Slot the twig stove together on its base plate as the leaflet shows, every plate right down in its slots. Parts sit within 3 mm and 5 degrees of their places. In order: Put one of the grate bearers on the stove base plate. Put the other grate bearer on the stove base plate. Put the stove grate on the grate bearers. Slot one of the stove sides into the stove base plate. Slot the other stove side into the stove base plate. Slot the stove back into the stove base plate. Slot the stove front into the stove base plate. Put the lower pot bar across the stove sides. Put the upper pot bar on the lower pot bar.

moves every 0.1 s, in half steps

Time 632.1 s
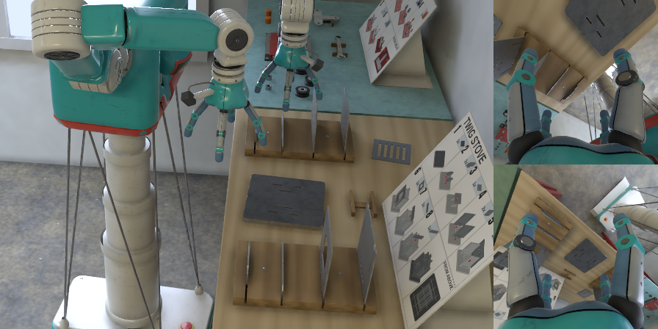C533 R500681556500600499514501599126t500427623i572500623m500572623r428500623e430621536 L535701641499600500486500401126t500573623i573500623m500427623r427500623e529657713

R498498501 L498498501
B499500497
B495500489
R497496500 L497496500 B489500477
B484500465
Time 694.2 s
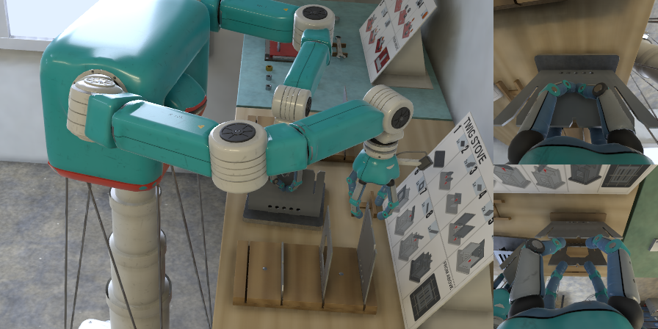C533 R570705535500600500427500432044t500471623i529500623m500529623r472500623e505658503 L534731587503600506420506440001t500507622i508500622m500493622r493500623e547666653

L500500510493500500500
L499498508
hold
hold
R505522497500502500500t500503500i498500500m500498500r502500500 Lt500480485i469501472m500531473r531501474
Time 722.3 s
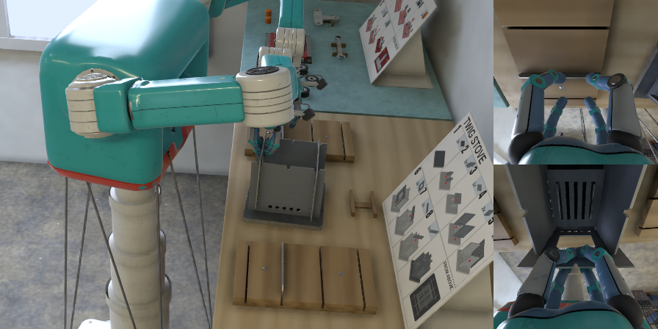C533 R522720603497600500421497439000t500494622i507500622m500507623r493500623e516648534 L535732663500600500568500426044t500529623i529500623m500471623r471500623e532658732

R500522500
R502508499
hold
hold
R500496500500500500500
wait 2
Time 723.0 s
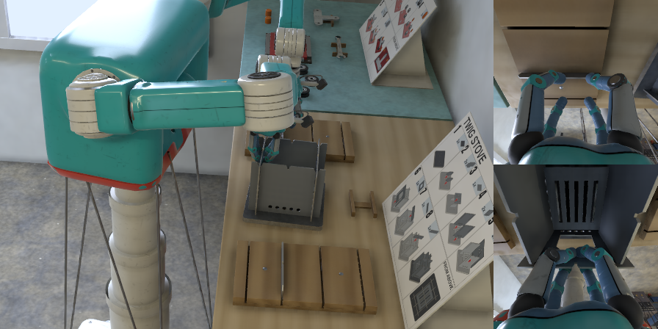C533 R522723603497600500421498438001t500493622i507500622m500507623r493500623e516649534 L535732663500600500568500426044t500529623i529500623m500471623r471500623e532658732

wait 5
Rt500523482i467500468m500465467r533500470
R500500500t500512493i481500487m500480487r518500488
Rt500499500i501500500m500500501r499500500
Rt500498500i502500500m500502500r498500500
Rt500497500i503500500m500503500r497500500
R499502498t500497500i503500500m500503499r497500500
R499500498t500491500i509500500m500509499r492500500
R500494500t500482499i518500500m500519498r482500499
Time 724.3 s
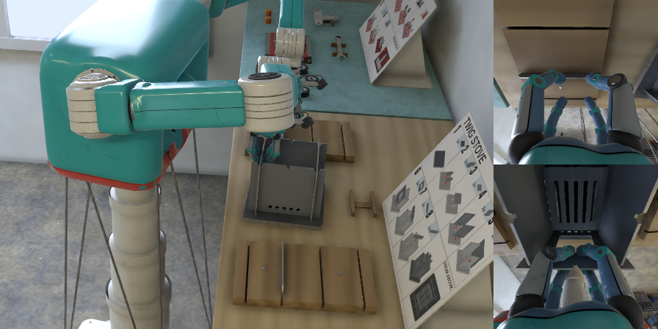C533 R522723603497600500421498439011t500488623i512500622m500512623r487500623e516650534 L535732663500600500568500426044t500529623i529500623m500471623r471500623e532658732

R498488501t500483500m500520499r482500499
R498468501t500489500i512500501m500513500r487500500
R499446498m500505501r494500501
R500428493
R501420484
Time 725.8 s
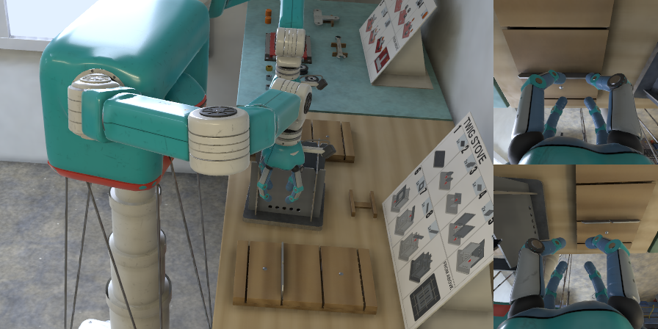C533 R530715556499600500425499434044t500471623i528500623m500529623r471500623e496647494 L535732663500600500568500426044t500529623i529500623m500471623r471500623e532658732

R513546415499498498500
R509560430500496497500
R506562457
R503554480500500500500
R499530496
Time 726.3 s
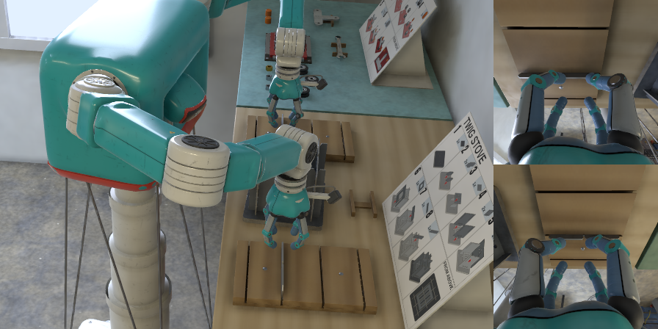C533 R532731540500600500426500432044t500472623i528500623m500529623r471500623e489655486 L535732663500600500568500426044t500529623i529500623m500471623r471500623e532658732

R497508500
hold
hold
hold
R498522501t500503500i495500500m500496500r505500500
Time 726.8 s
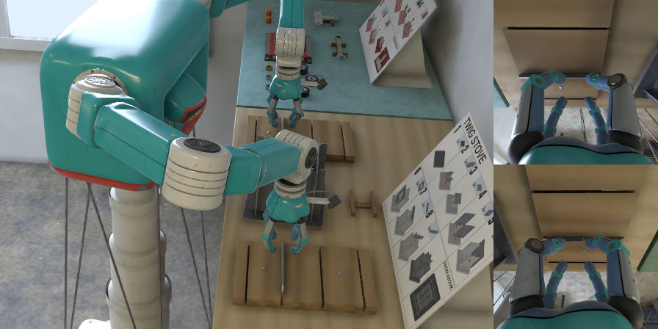C533 R532732540500600500426500433044t500472623i528500623m500529623r472500623e489656486 L535732663500600500568500426044t500529623i529500623m500471623r471500623e532658732

R498550501t500504500m500495500
R497560502t500504500i495500500m500495500r506500500
R498552501t500504500i494500500m500495500r506500500
R498532501t500504500i495500500m500495500r506500500
Rt500504501i494500500m500495500r506500500
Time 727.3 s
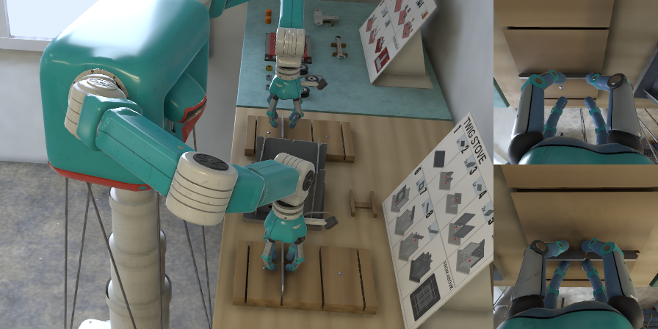C533 R532745540500600500426500432031t500478623i520500623m500522623r480500623e491663487 L535732663500600500568500426044t500529623i529500623m500471623r471500623e532658732

Rt500504500i495500500m500495500r506500500
Rt500505500i495500500m500495500r506500500
Rt500506500i495500500m500495500r506500500
Ri495500500m500495500r506500500
Rt500505500i495500500m500495500r506500500
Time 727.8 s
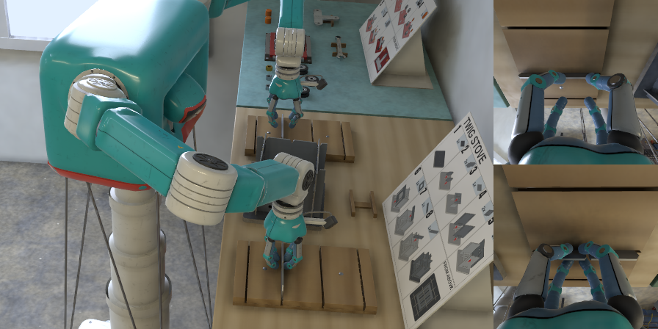C533 R532745540500600500426500432017t500485623i514500623m500515623r487500624e491663487 L535732663500600500568500426044t500529623i529500623m500471623r471500623e532658732

Rt500505500i495500500m500495500r506500500
Rt500505500i495500500m500495500r506500500
Rt500505500i500500499m500494500r506500500
Rt500500499i501500500m500494500r501500500
Rm500494499r501500499
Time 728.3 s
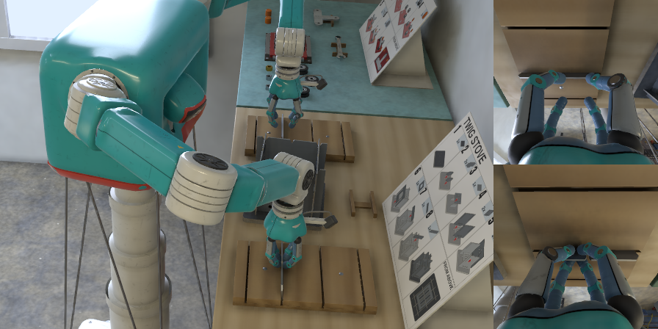C533 R532745540500600500426500432007t500488624i513500623m500509624r492500624e491663487 L535732663500600500568500426044t500529623i529500623m500471623r471500623e532658732

Rm500493499
Rt500509497i490500495m500491495r512500494
Rt500516492i481500488m500483488r521500487
Rt500521488i474500482m500476481r528500480
Rt500518489i477500485
Rr526500481
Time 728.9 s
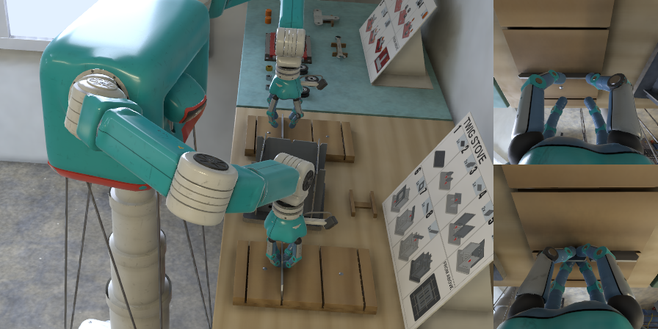C533 R532745540500600500426500432002t500491623i509500622m500506623r494500623e491663487 L535732663500600500568500426044t500529623i529500623m500471623r471500623e532658732

R497496500
R497476500
R497448500
R497416500e489450495
R497398502e484438494
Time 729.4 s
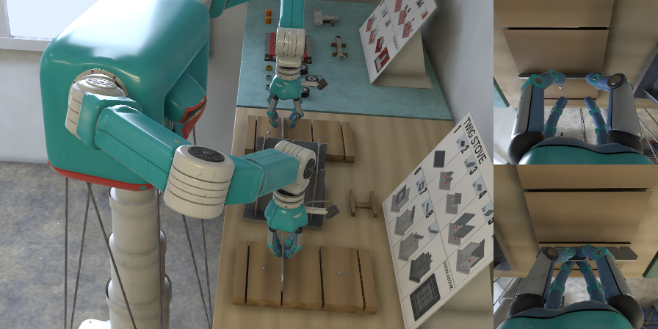C533 R532735540500600500426500433002t500491623i509500622m500506623r494500623e490658486 L535732663500600500568500426044t500529623i529500623m500471623r471500623e532657732

R499390506e483438497
R498396511
R504402534
R504418558498502501500
R506442581
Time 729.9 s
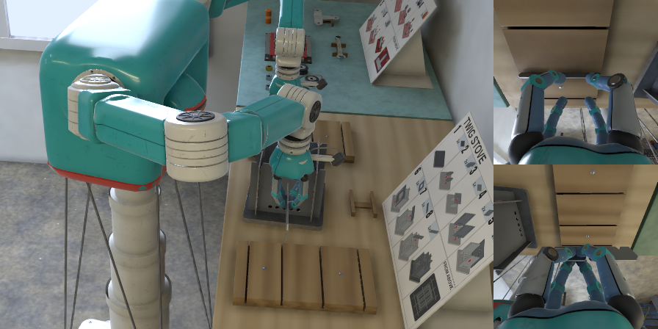C533 R532709547500600500426500433002t500491623i509500622m500506623r494500623e490644490 L535732663500600500568500426044t500529623i529500623m500471623r471500623e532658732

R509466596500504500500
R510480603501504502500i479499486m499477483r527500480
R509486606501504502500e557488580
R508490607500504500500
R506490606502506499500
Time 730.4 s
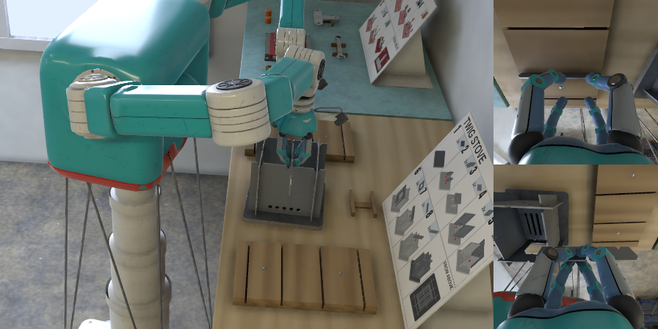C533 R535704575499600500423499436002t500491623i509500622m500506623r494500623e506640510 L535732663500600500568500426044t500529623i529500623m500471623r471500623e532658732

R508488605
R510488603500504500500
R508490595500504500500
R506496581i479499486m499477483r527500479
R503512552502502499500i479499486m499477483
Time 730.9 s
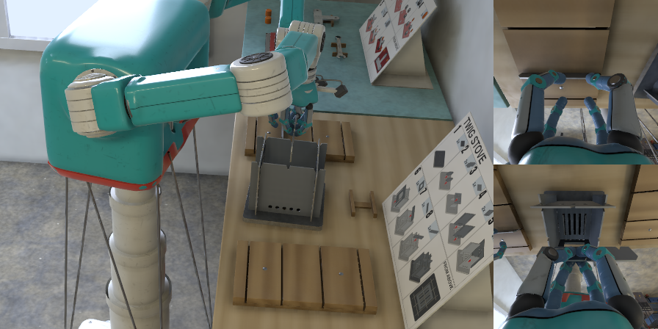C533 R538702601499600501421500439002t500491623i509500622m500506623r494500623e514640533 L535732663500600500568500426044t500529623i529500623m500471623r471500623e532658732

R500526527i479499486m499477483
R499522508i479499486m499477483
Ri479499486m498477483
Rt499516490i479499486m498477483
Ri479499486m498477483
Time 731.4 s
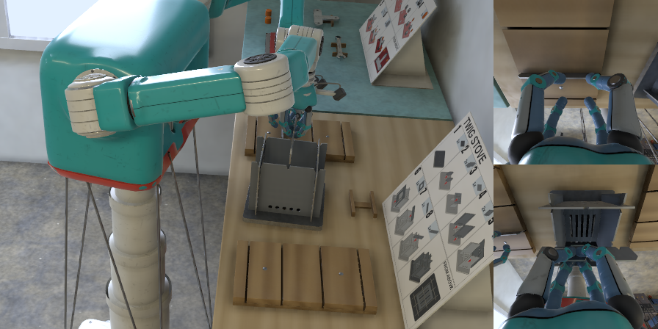C533 R538706605500600501421500439002t500491623i509500622m500506623r494500623e515643536 L535732663500600500568500426044t500529623i529500623m500471623r471500623e532658732

Ri480499486m498477483
Rt499516490i480499486m498477483r527500478
Rt499516490i480499486m498477483
Rt499516490i480499486m498477483
R498500501t499516490i480499486m498477483
R497514502498498501500t499516490i480499486m498477483r528500478
R495530503497498502500t499516490i480499486m498477483
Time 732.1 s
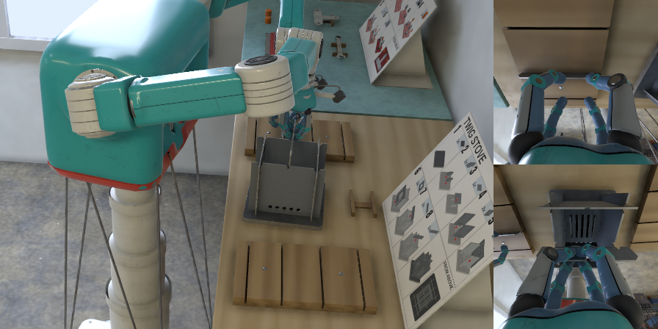C533 R538709605499600500421499438002t500491623i509500622m500506623r494500623e516643537 L535732663500600500568500426044t500529623i529500623m500471623r471500623e532658732

R497532502497498502500t499516490i480499486m498477483
R498526501t499516490i480499486m498477483
R498520501t499516490i480499486m498477483
R498514501t499516490i480499487m498477483
Rt499516490i480499487m498477483
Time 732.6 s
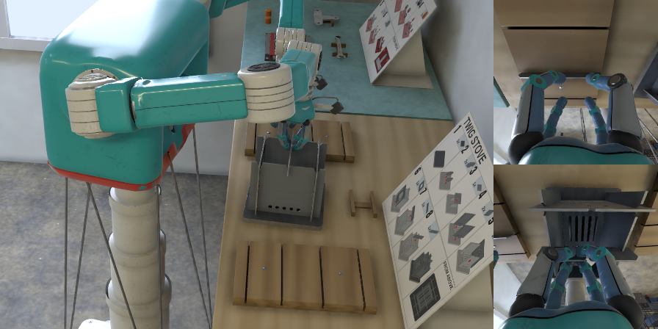C533 R538715605498600499422498438002t500491623i509500622m500506623r494500623e517648538 L535732663500600500568500426044t500529623i529500623m500471623r471500623e532658732

R500500500t499516490i480499487m498477483
Rt499516490i480499487m497477483
Rt499516490i480499487m497477483
R500498500t499516490i480499487m497477483r528500477
Rt499516490i480499487m497477483
Rt499516490i480499487m497477483
Rt499516490i480499487m497477483
Rt499516490i480499487m497477483
Rt499516490i480499487m497477483
Rt499516490i480499487m497477483
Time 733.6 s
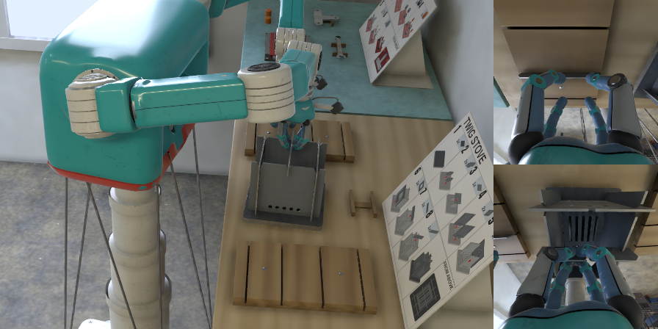C533 R538715605498600499422498438002t500491623i509500622m500506623r494500623e517648538 L535732663500600500568500426044t500529623i529500623m500471623r471500623e532658732

Rt499516490i480499487m497477483
Rt500515491i481500488m500479484r527500478 Lm500501500r501500500
Rt500507496i490500495m500490493r514500491 L498514501t500496500i495500500m500505500r505500500
Rt500499500i499500500m500501500r499500500 L498540501
R500500500t500498500i501500500m500503500r497500500 L498554501t500496500m500505500r505500500
Rt500497500i503500500m500504500r496500500 L498558501t500496500i495500500m500505500r505500500
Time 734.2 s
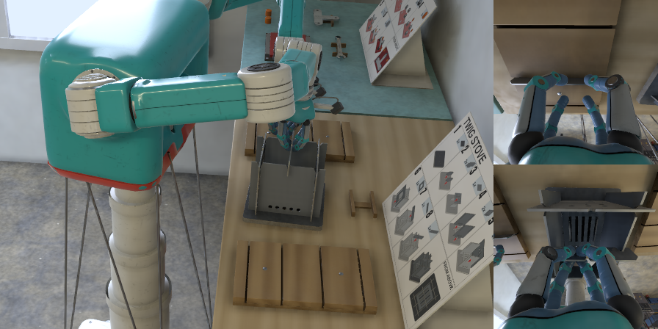C533 R538715605498600499422498438006t500490623i510500623m500509623r492500623e517647538 L535740663500600500568500426036t500525623i525500623m500475623r475500623e533663732

Rt500497500i504500500m500504500r496500500 L500542500t500496500i495500500m500505500r505500500
Rt500491500i510500500m500511500r489500500 Lt500496500i495500500m500505500r505500500
R497496500t500487500i516500500m500516500r482500499 L498502501t500496500i495500500m500505500r505500500
R498492501i511500501m500513500r486500500 Lt500496500i495500500m500505500r505500500
R500490500t500494500m500508500r492500500 Lt500496500i495500500m500505500r505500500
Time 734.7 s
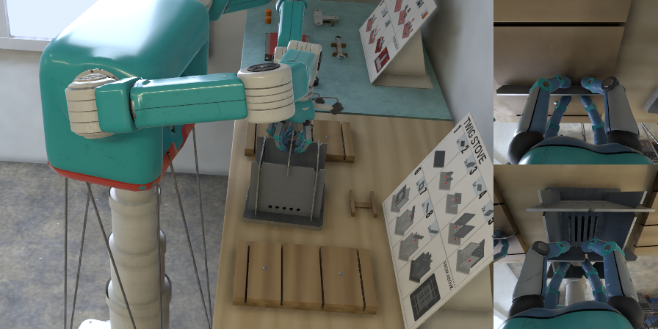C533 R538715605498600499422498438032t500477623i523500623m500522623r477500623e517647538 L535745663500600500567500426024t500519623i518500623m500482623r482500623e534666731

R500488500m500502500 L501502502t500496500i495500500m500505500r505500500
R498484501 Lt500496500i495500500m500505500r505500500
R498480501 Lt500496500i495500500m500505500r505500500
R500476500 Lt500496500i495500500m500505500r504500500
R500474500 Lt500496500i495500500m500505500r504500500
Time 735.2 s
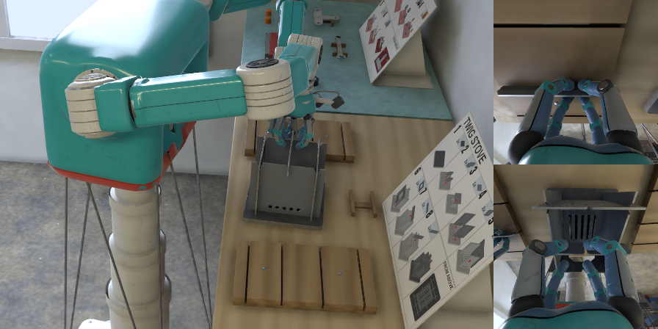C533 R538711605498600499422498438036t500475623i525500623m500525623r475500623e516645538 L535745663500600500568500426012t500513623i512500623m500488623r488500623e534666731

R498476501 Lt500496500i495500500m500505500r505500500
R498478501 Lt500496500i501500500m500505500
R500480500 Li501500500m500499500r501500500
R500484500 Lt500494496i488500493m500510494r510500494
R500488500 Lt500488492i478500487m500519488r518500488
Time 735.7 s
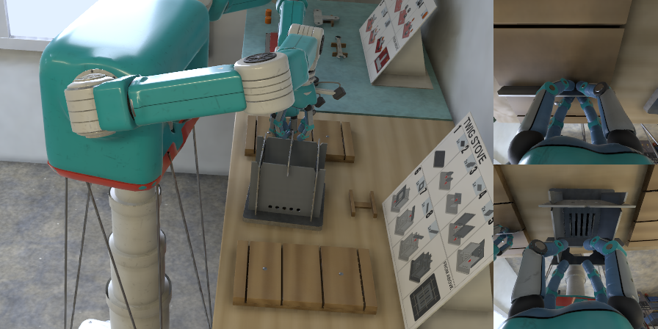C533 R538706605498600499422498438036t500475623i525500623m500525623r475500623e515643538 L535745663500600500568500426005t500510623i510500623m500491623r491500623e534666731

Lt500484489i473500482m500525482r524500483
Li476500483
Li477500484m500523484r522500484
Lt500486491
R495498486 L498486501
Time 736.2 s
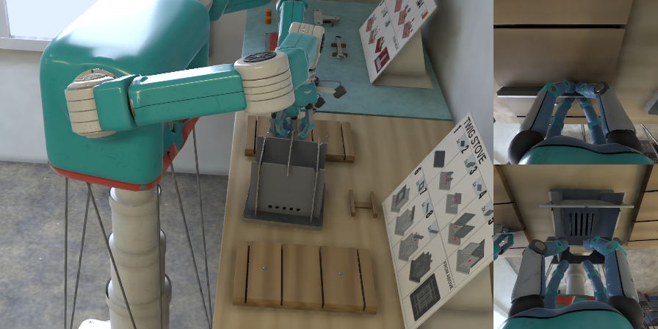C533 R538705605498600499422498438036t500475623i525500623m500525623r475500623e515642538 L535745663500600500568500426002t500508622i508500622m500493622r493500622e534666731

R491496463 L497462500
R485494434 L500432497500510500500
R482494412 L506408491500528500500
R481492401 L505402479500544500500e501442492
R480492399499500498500 L498408467500554500500e511450477
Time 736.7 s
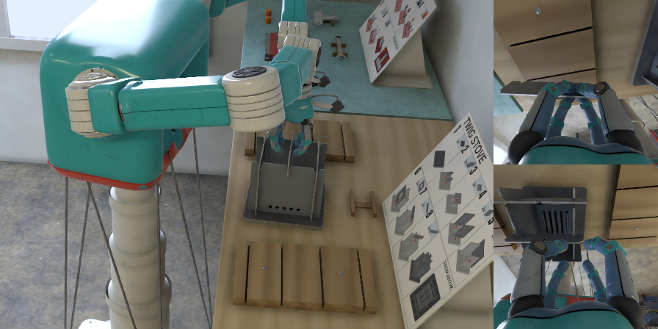C533 R534704584498600500422499438036t500475623i525500623m500525623r475500623e510641520 L537725660500600500548500412001t500508622i508500622m500493622r493500622e533656731

R479494397 L488420452500558500500e523462459
R479494397500500500500 L479434439501558502500
R480492396 L478444425502558499500
R481492398500500500500 L483452414502560499500
R480494399 L486458407500558500500
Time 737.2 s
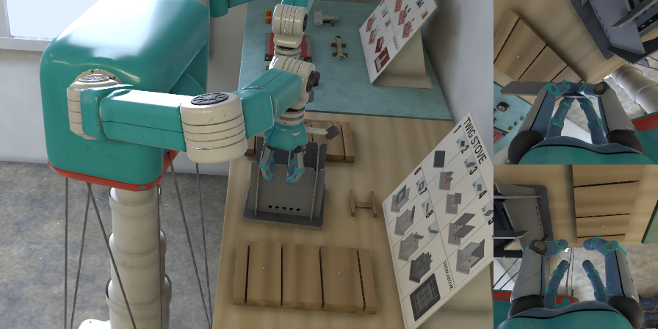C533 R529703556499600500422499438036t500475623i525500623m500525623r475500623e495641495 L532710641501600500494500400001t500508622i508500622m500493622r493500622e543648714

R480492399e425496433 L486460404500558500500
R480492399499500498500 L485460403500558500500
R481492401 L486460404500558500500
R482494412 L486460407500558500500
R486494432500500500500 L486460407502558499500e503482400
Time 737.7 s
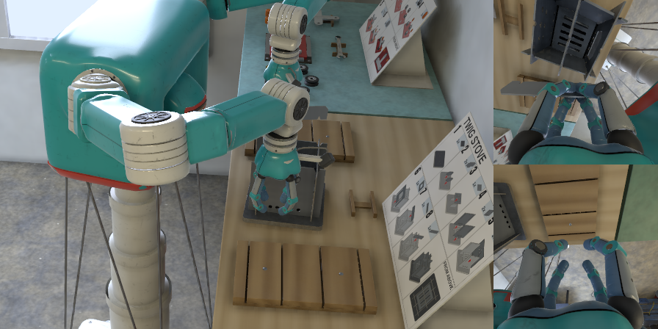C533 R524702530500600500422500438036t500475623i525500623m500525623r475500623e474641480 L529699615500600500442500419001t500508622i508500622m500493622r493500622e550645687

R492496457 L487472416502552499500e498488411
R494496482 L490492434500540500500e497500433
L493514459498526501500
L496534481499514498500
R500498503 L498532494
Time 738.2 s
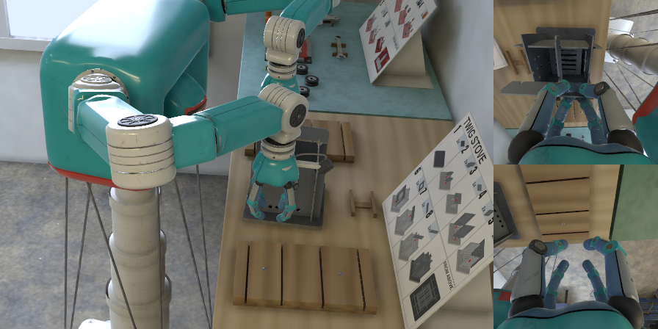C533 R523702526500600500422499438036t500475623i525500623m500525623r475500623e470641477 L527703602500600501422501438001t500508622i508500622m500493622r493500622e549646670

hold
hold
hold
hold
L499514506500502493500
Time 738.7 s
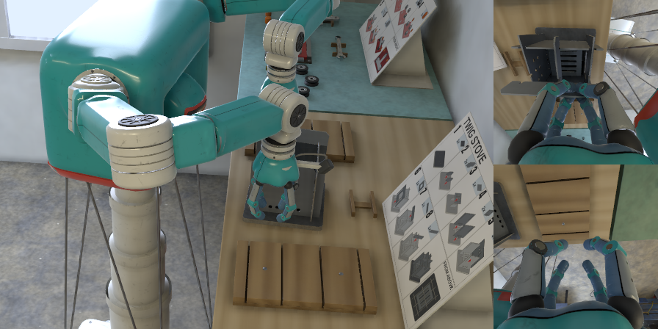C533 R523702526500600500422499438036t500475623i525500623m500525623r475500623e470641477 L527704602501600500422501438001t500508622i508500622m500493622r493500622e550647670

L499530508501504487500
L497534507500504490500
L497530502i477499484m501523483r521499485
L498528501
L500526500
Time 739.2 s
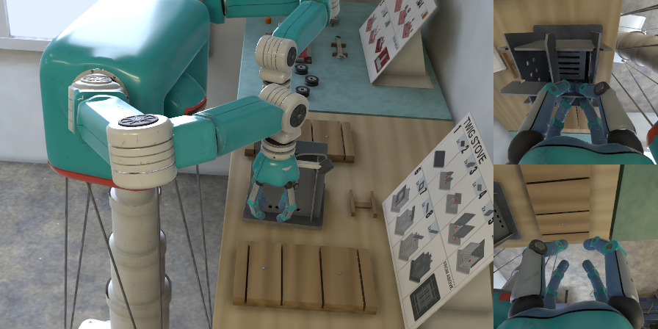C533 R523702526500600500422499438036t500475623i525500623m500525623r475500623e470641477 L527713603507600501421506439002t500508622i508500622m500493622r493500622e550651669

L498522501
L497516500
L497508500
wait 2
Lt500493496i488499493m501513492r512499493
L498498501t500501500i499500500m500501500r501500500
Lt500502500i501500500m500499500r499500500
Lt500502500i503500500m500497500r497500500
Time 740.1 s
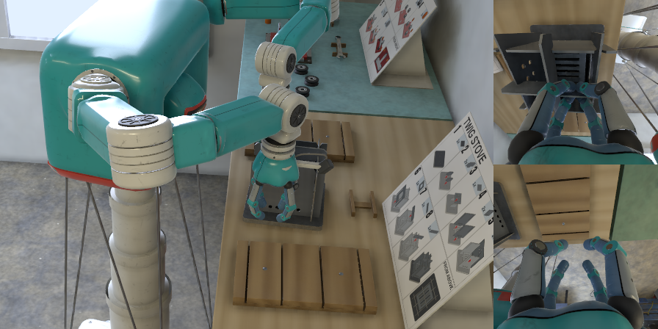C533 R523702526500600500422499438036t500475623i525500623m500525623r475500623e470641477 L527716603507600500421506439005t500510622i510500623m500491623r491500622e551653669

Lt500503499i503500499m500497499r497500499
Lt500506500i507500500m500492500r493500500
L498496501t500508501i508500500m500491500r492500501
L497488500t500505502i506500501m500493501
L497470500t500502501i503500501m500497501
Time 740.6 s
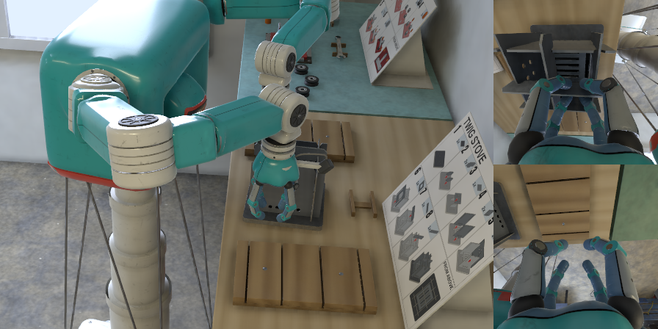C533 R523702526500600500422499438036t500475623i525500623m500525623r475500623e470641477 L527715603507600501421506439022t500518623i518500623m500482623r483500623e551653669

L500454503
L504450509
L509456523
L521472547500500503500
L532486566
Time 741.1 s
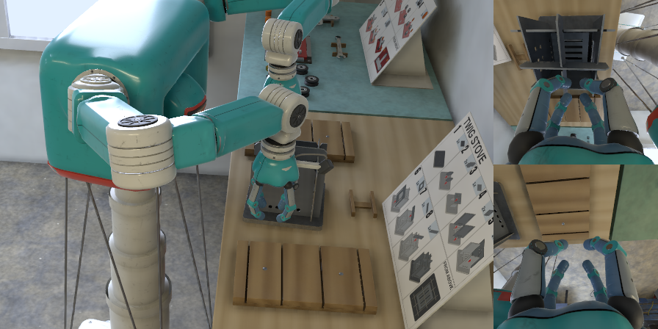C533 R523702526500600500422500438036t500475623i525500623m500525623r475500623e470641477 L531705610506600500421505439022t500518623i518500623m500482623r482500623e550647676

L538492581500500503500
L543494588500500503500
L544494589501500504500
L542494590
L542494590501500502500e468494596
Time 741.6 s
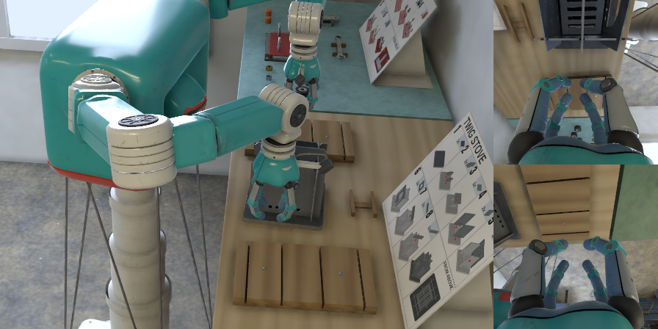C533 R523702526500600500422500438036t500475623i525500623m500525623r475500623e470641477 L543704634503600500420502439022t500518623i518500623m500482623r482500623e547649703

L542492590500500503500
L541492589501500504500
L541494586
L535494571501500502500
L524494551
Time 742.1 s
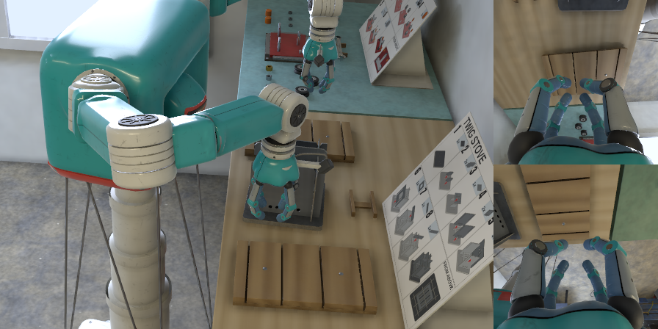C533 R523702526500600500422500438036t500475623i525500623m500525623r475500623e470641477 L553703655500600500420500439022t500518623i518500623m500482623r482500623e537648725

L511496526501500502500
hold
L500498500
hold
hold
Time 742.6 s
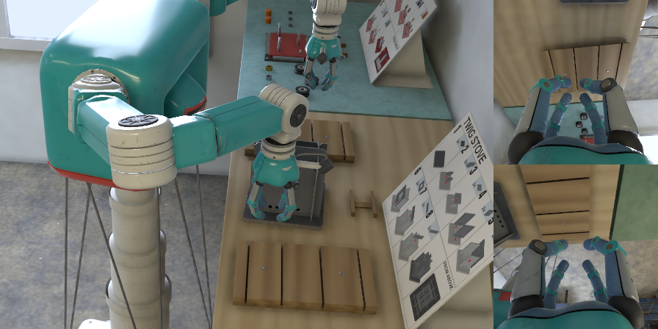C533 R523702526500600500422499438036t500475623i525500623m500525623r475500623e470641477 L555703657500600500420500439022t500518623i518500623m500482623r482500623e535648727

hold
hold
hold
hold
hold
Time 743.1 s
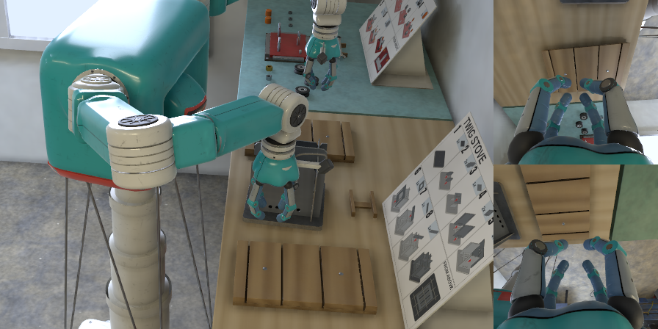C533 R523702526500600500422499438036t500475623i525500623m500525623r475500623e470641477 L555703657500600500420500439022t500518623i518500623m500482623r482500623e535648727

done
